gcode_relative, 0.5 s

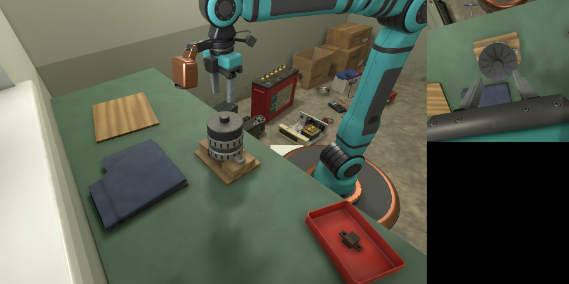R 460 -348 1070, 0 0 -100, 33 94 0, 60. Base. Camera 959 -13 1391, -61 -47 -64, -57 82 -7

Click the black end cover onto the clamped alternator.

G91 G1 X0.0 Y-0.1 Z1.0
